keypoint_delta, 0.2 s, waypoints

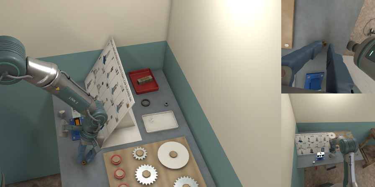R -196 1116 666, -27 94 -20, -92 -31 -22, 19. Base. Camera 1145, 3 73 68, 100 -4 0

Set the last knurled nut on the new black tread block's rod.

R500501500500500500500500500 B500500500
